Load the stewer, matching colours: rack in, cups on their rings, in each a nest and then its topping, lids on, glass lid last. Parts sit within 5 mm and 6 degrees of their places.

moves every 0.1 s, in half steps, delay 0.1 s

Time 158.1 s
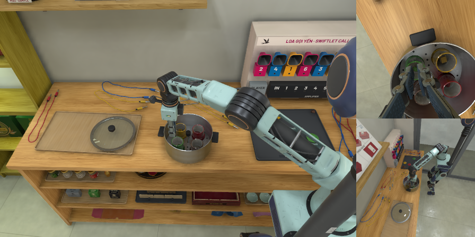C548 R487721431500600500516499599011e542624368

hold
hold
R517508493500500500489e502486487
R534518486e504474479
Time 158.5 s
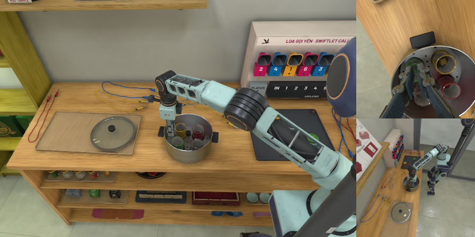C548 R486721432500600500516500599011e542625369

R537530485e504480484
R526542488e501494494
R513548496e495510502
R504548500e493518505
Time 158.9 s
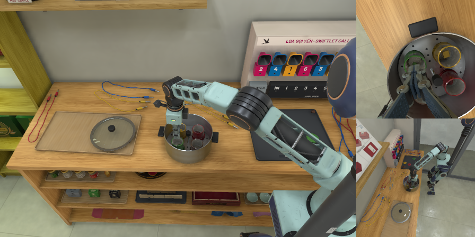C548 R492727429500600500516500599000e543621366

R500544500e492522507
R500538500e493520505
R500526500e494514504
R500516500e496508503
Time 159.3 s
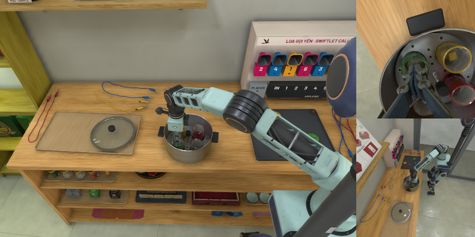C548 R493737429501600500516500599000e541626367

R500508500e497504501
hold
hold
hold
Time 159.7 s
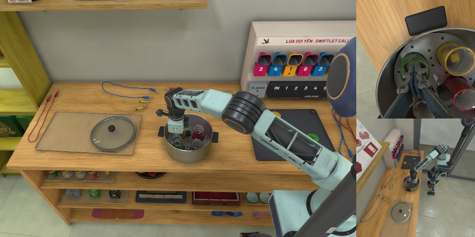C548 R493739429501600500516500599000e540627368

R497502501
R496500500
R493500501
R493500501
hold
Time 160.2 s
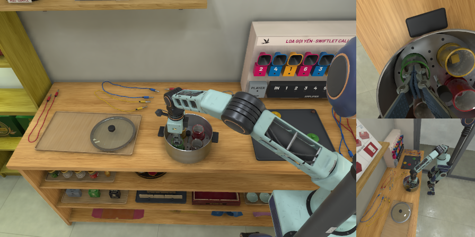C548 R492739429501600500516500599000e540627368

hold
R500502500499500502500
hold
hold
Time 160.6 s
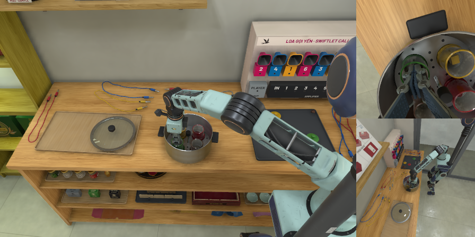C548 R492739429500600500516500599000e540628368

R498486499
R498472499
R500460500
R500456500
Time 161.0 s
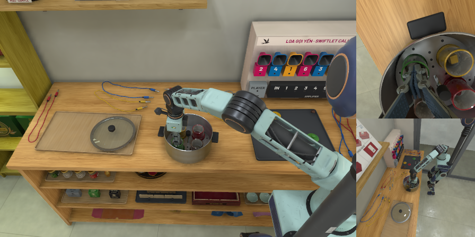C548 R492736429500600500516500599000e541626368

R490448506
R479444512
R471454517
R472474515
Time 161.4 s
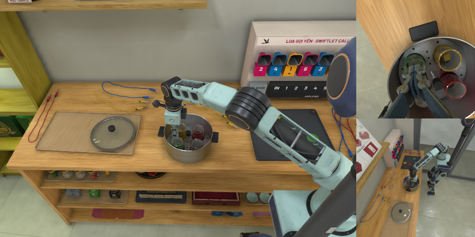C548 R489725430500600500516500599000e543623367

R484492510
R496498504
hold
hold
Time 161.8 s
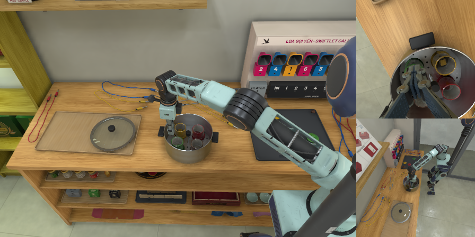C548 R486722432500600500516500599000e542626370

R516508490
R531518482
R534530481e500480478
R525540486
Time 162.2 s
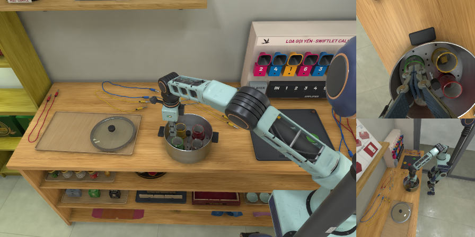C548 R489723430500600500516500599000e543622368

R513546491
R505546498
R502544501
R500538500
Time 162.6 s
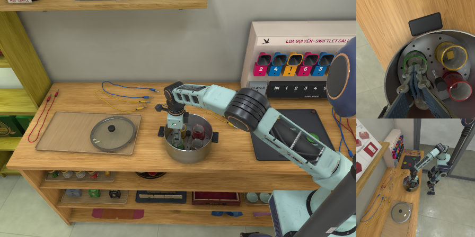C548 R493733428500600500516500599000e542623366

R500526500
R498516499
R498508499
hold
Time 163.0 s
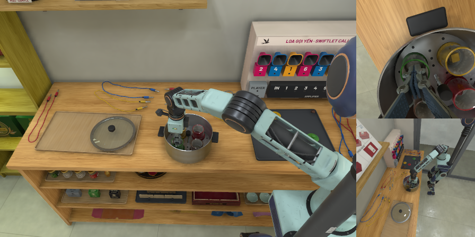C548 R493739428500600500516500599000e541626368

hold
R500502500
hold
hold
R500504500
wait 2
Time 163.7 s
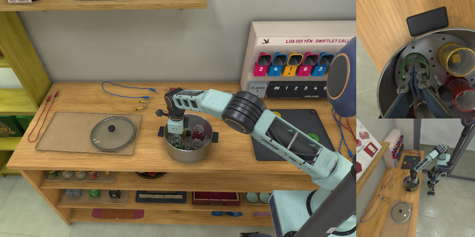C548 R493739428500600500516500599000e541627368

R497502501
R496502503
R496502504
R496502504
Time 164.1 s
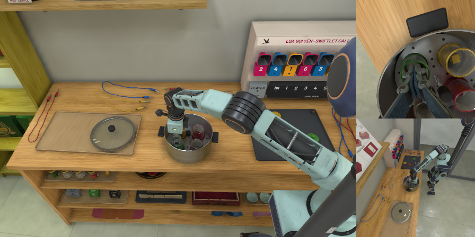C548 R492739429500600500516500599000e540627368

hold
hold
hold
R498488499
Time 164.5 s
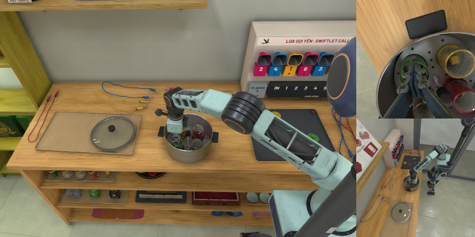C548 R492739429500600500516500599000e540628368

R498472499
R500460500
R499456502
R488446505
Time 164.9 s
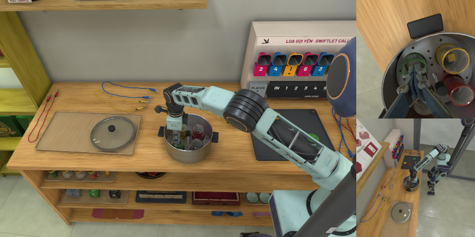C548 R492733429500600500516500599000e541625368

R479440510
R473454513
R472474515
R483492512
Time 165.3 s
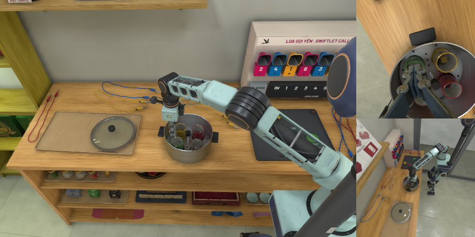C548 R487722431500600500516500599000e543623368

hold
hold
hold
R518498504501502498530e500492491
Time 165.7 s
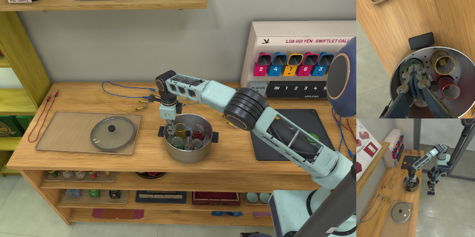C548 R486722432500600500516500599000e542626370

R541496512503506499500
R569492519504510497500
R589492527504512497500
R603492531504514496500
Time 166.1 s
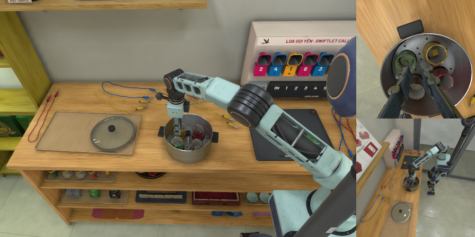C548 R496721435501600502521498598030e544621368

R607490531506516496500e529456492
R606490529506516496500e526462493
R605492528504514496500e528468498
R607494531505514494500e527472504
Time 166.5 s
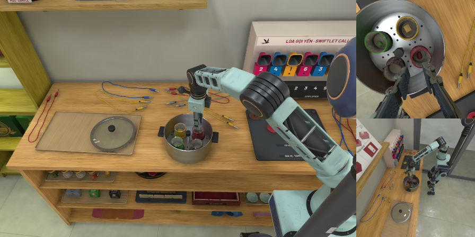C548 R519719442504600506532493595030e551611367

R607494531505516494500e526476506
R608496529504516496500e525480508
R606500529504516496500
R607502531504516496500
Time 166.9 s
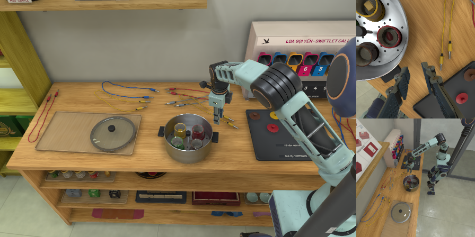C548 R542718449508599509542489590030e557605368

R606504529505514494500
R606506529505514494500
R606508530506514496500e520498523
R606512530506514496500
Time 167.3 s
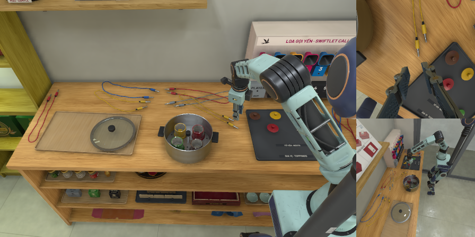C548 R565719455512599512551484584030e563603373

R605514528504516496500
R605514528504516496500
R606516530507514495500
R604516529507514495500e522514536
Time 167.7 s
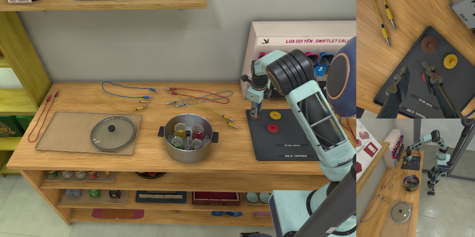C548 R588722462516598514560480577030e568603379

R606514529504516496500e523518538
R606514529504516496500
R606514530507514495500
R604514529507514495500
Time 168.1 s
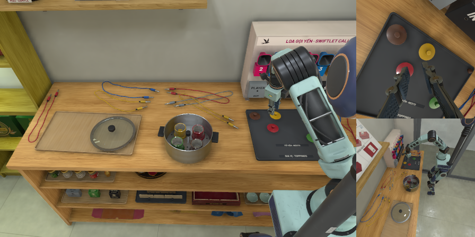C548 R611726469520597515568475569030e574607388

R606514529506514496500
R606514529506514496500e538526544
R604514529506514496500
R604514529505514494500
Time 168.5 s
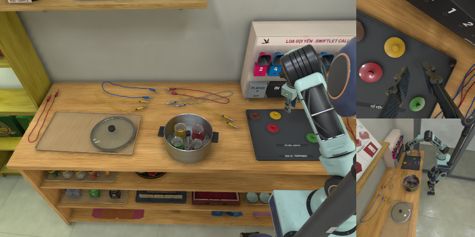C548 R634729475524595517574470561030e583611397

R606514529505516494500
R603514527506514496500
R590512525506512496500
R571510520504510496500
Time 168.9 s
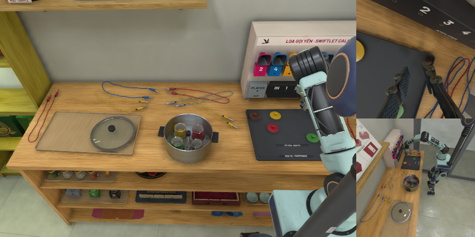C548 R656732482529594518579466551030e593618406

R547506514504508497500
R521502506e505512507
R506500501
hold
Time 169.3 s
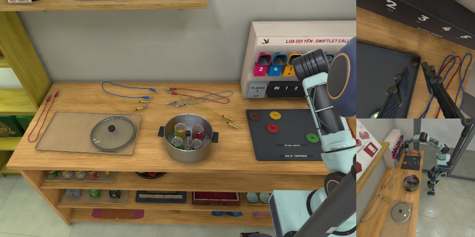C548 R664733484531593518581464547030e599622410

hold
R510520503
R517538506
R518548504
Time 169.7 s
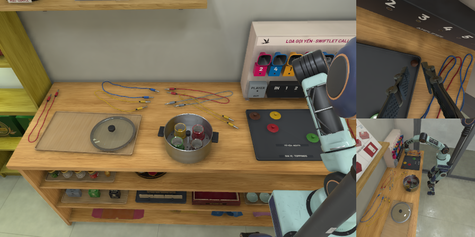C548 R666736484531593518581464547030e599624411

R512544504
R506534501
R502524501
R499510502
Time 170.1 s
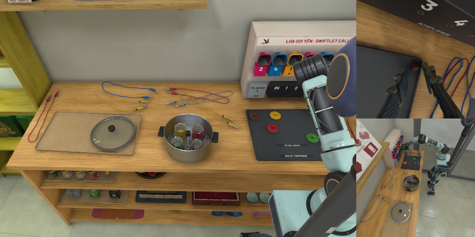C548 R668745485531593518581464547030e602629414

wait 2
R500500500
hold
R500502500
hold
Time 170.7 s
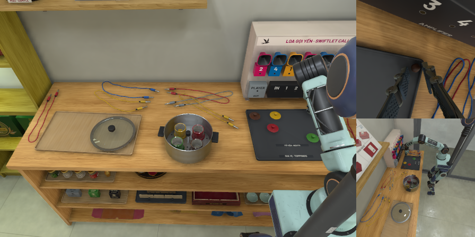C548 R668745485531593518581464547030e602630414

hold
hold
R501500498500500500486
hold
hold
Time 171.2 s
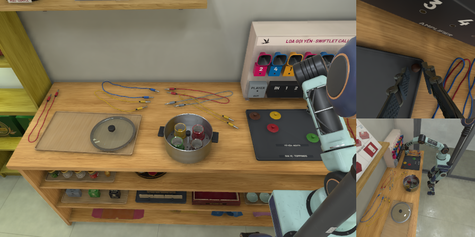C548 R668746485531593518581464547025e603630414

hold
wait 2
R500502500500500500505
hold
hold
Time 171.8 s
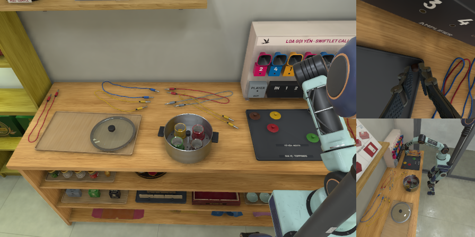C548 R668746485531593518581464547018e603630414

hold
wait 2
R500500500500500500495
hold
hold
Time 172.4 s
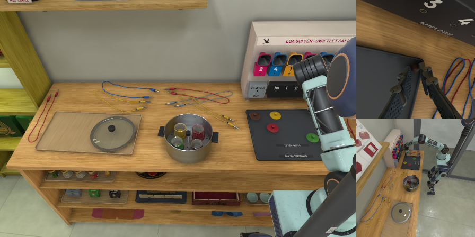C548 R668746485531593518581464547017e603630414

hold
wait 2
R500480500
R500460500
R500452500
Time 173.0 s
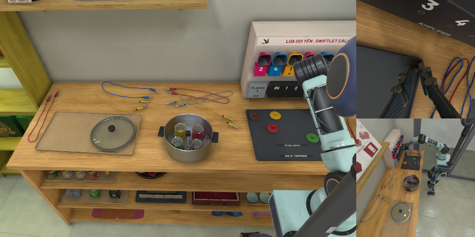C548 R668743485531593518581464547016e602629414

R500458500
R500476500
R500492500
hold
